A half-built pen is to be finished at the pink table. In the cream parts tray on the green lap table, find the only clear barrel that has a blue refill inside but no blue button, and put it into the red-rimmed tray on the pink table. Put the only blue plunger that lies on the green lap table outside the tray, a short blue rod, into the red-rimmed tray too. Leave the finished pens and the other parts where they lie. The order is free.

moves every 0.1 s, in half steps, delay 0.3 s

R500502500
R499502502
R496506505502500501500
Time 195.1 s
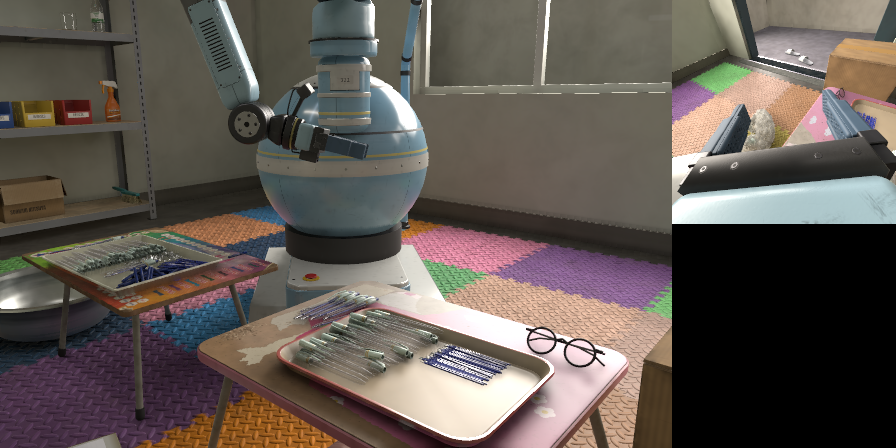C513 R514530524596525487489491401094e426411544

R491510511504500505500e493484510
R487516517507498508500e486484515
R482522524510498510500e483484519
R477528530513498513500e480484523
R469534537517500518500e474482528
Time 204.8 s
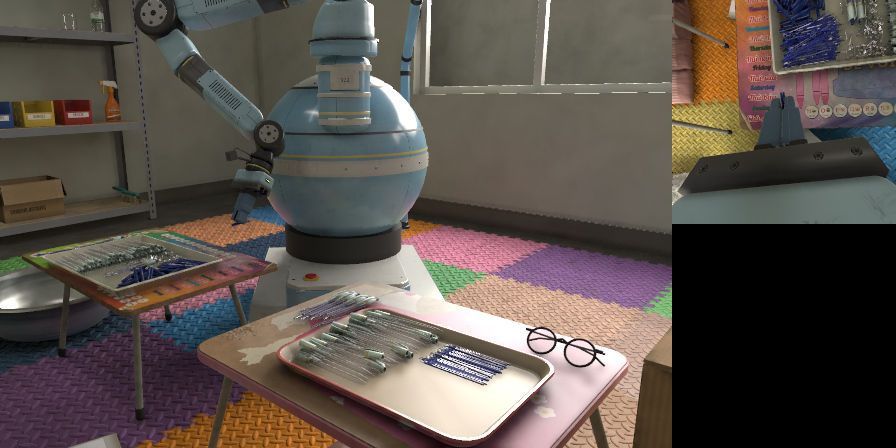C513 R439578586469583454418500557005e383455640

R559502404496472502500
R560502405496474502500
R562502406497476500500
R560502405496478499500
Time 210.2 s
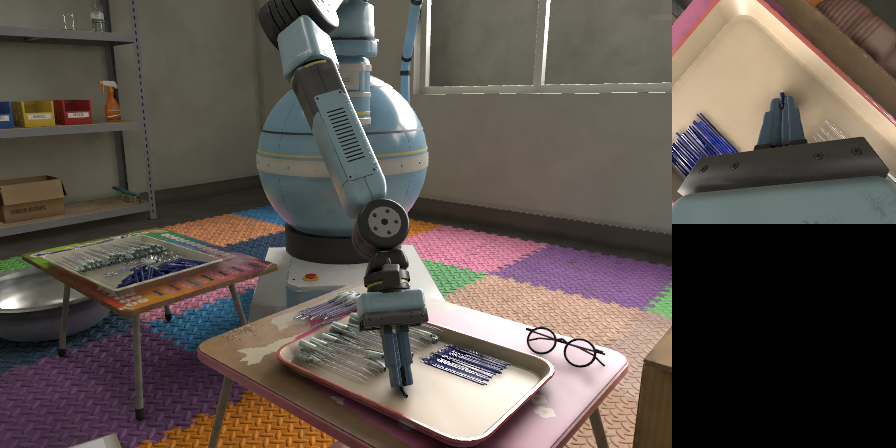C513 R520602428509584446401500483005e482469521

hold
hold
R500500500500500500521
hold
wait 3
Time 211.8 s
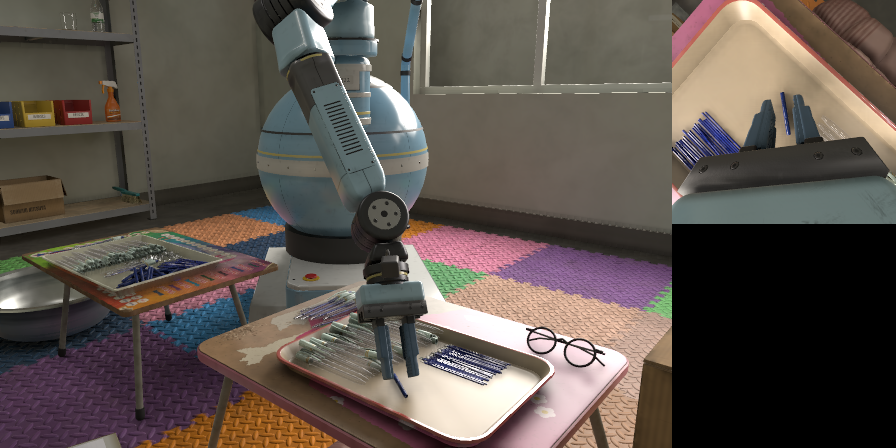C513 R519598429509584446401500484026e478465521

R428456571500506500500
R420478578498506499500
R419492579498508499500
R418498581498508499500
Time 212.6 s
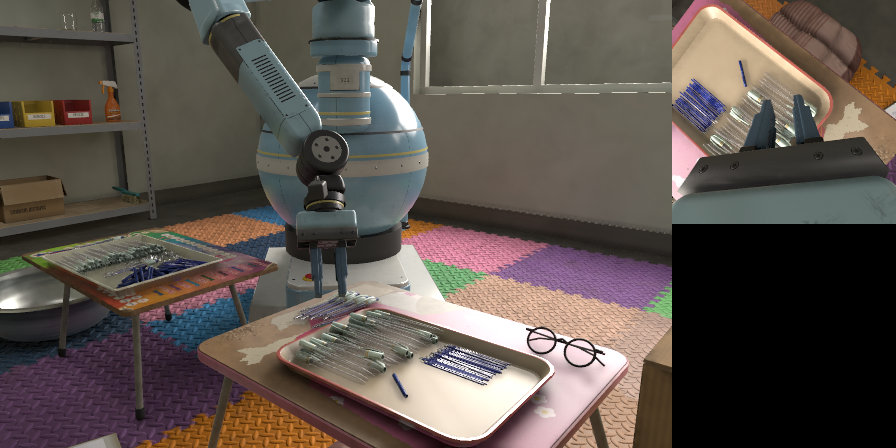C513 R490577457504583444400500493026e430448540

R416500580497510500500
R416500580497510500500
R416502580498512499500
R416502580498512499500
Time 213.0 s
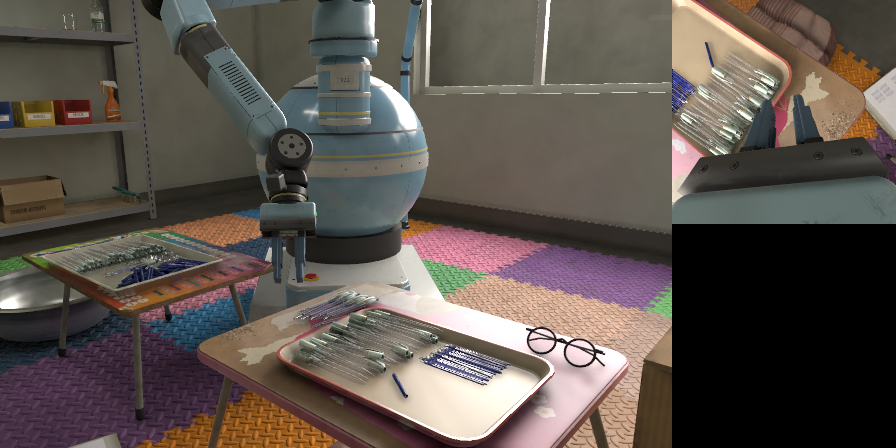C513 R473577474500581442400500500026e412450557

R416500580497512500500
R416500580497514500500
R416500580497514500500
R416502580499514502500e457482593
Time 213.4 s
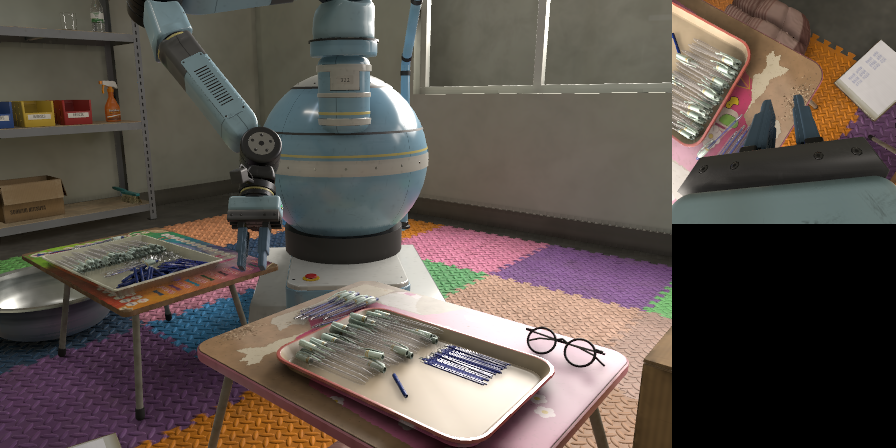C513 R457577489496581441400500507026e401450572

R416500580499516502500e461480594
R416500580497516500500e465482599
R414500580497516500500e468482601
R415502581497516500500e473482601
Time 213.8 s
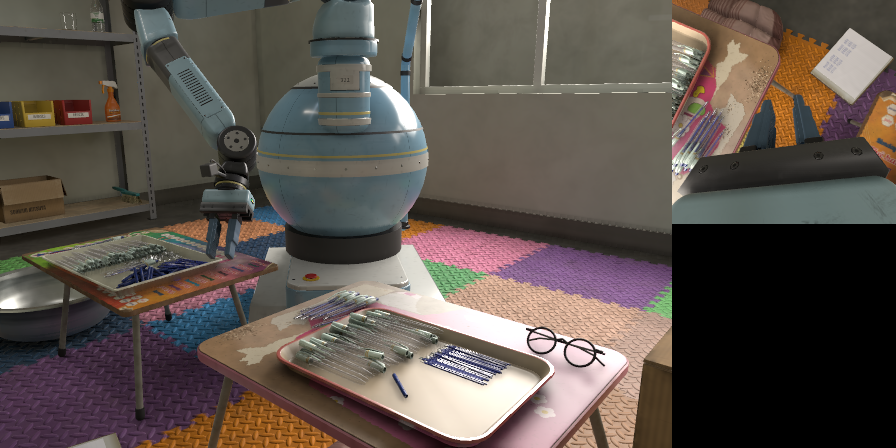C513 R440576506490579440401500517026e391450593

R416500580497518500500
R415500581497518500500
R415502581499518502500
R415504581499520502500
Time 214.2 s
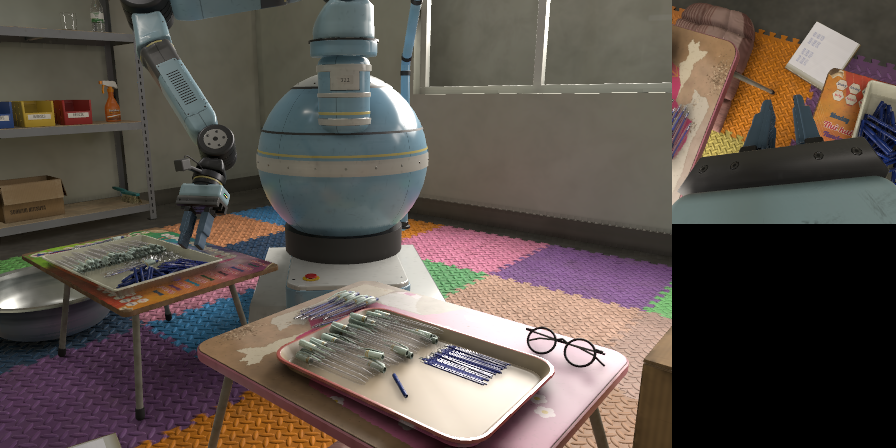C513 R419576525481578440405500530026e383449620

R416506580499520502500
R415510581499518502500
R416516580497518500500
R418524581497520500500
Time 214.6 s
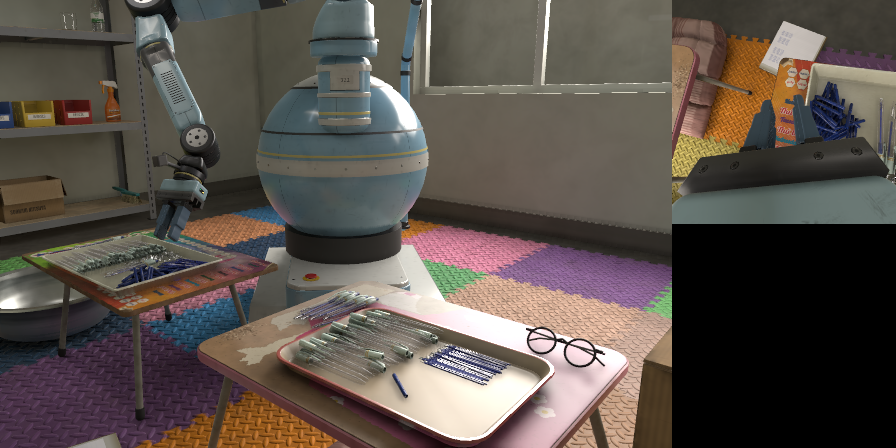C513 R404576540474577442409500542026e382448636

R419530579499520502500e510502573
R424534573499518502500e511504559
R432534566499516502500e511506551
R450530550500512500500e509506537
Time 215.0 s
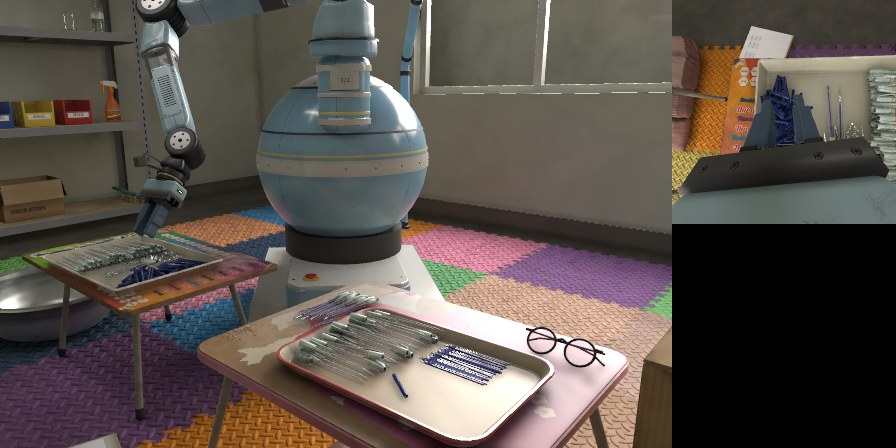C513 R386579558465576445416501554026e383449655

R467522533502508501500
R483512515502504501500
R492504507500502500500
R499502502
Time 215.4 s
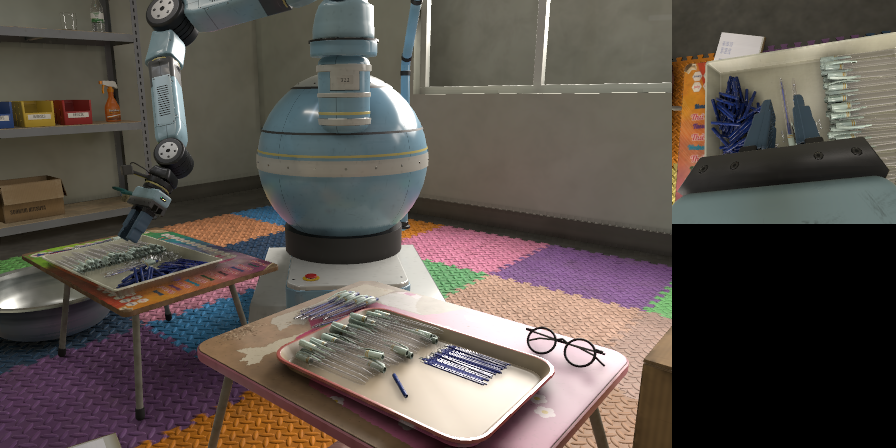C513 R372585572459576449423500563026e386453666

hold
hold
hold
hold
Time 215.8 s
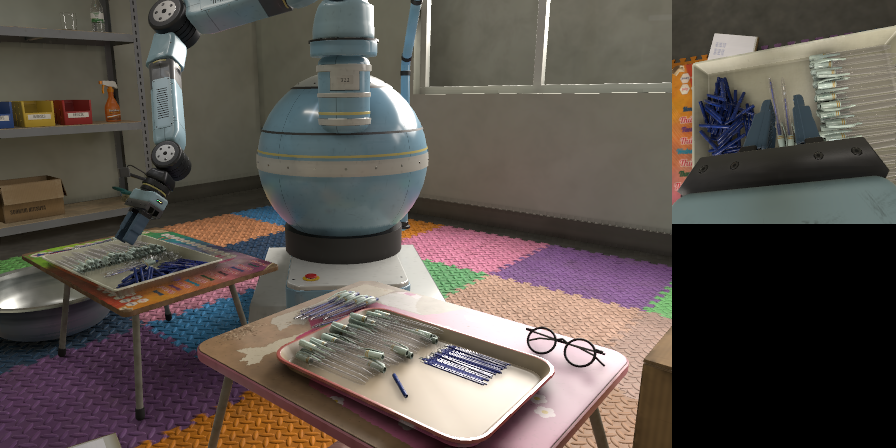C513 R370587574458576450424500565026e387454668

R501502498
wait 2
R498504499500500500491
R493512492
R488524486500502500500
R480542477500504500500
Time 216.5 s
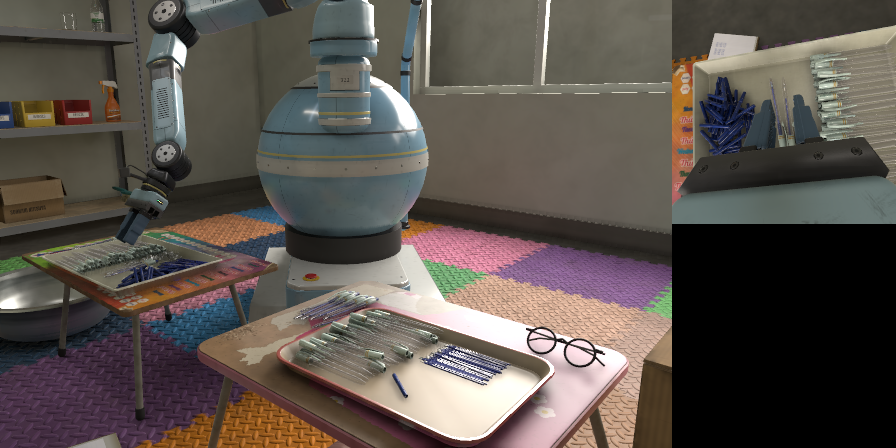C513 R370587574458576450424500565026e387455667

R475554473
R480552480500502500500
R492542491
R498530496
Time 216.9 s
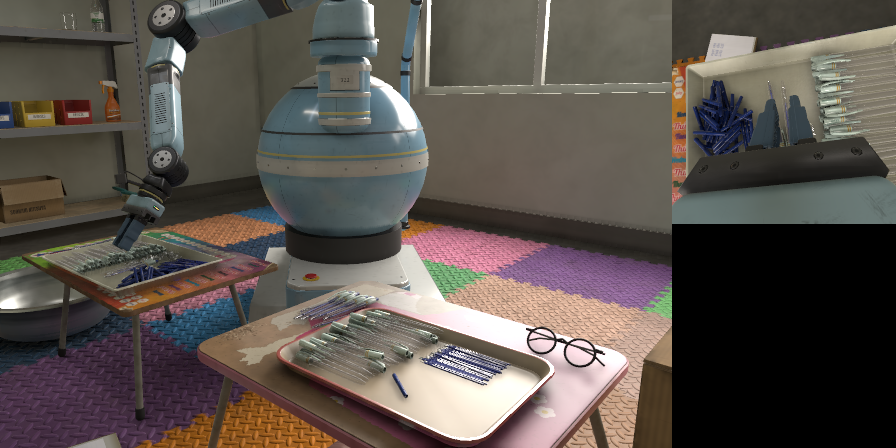C513 R367593570457576451425500566017e387462662

R498522499
R500514500
hold
hold
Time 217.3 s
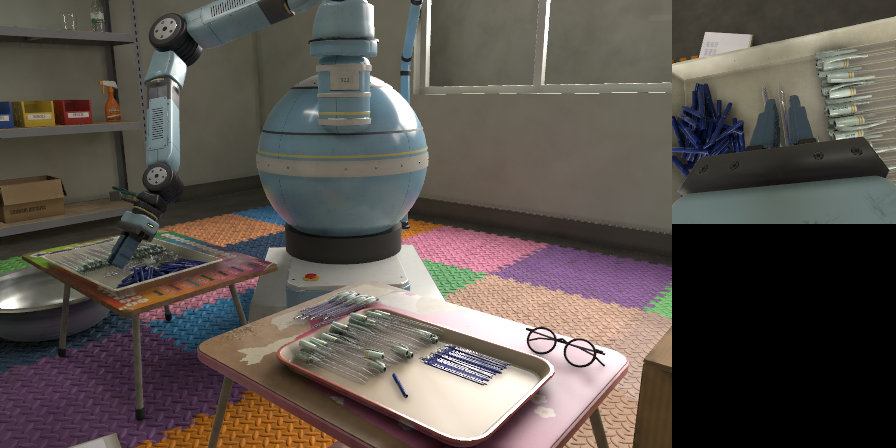C513 R365600568457576451425500566017e389467661

hold
hold
hold
hold
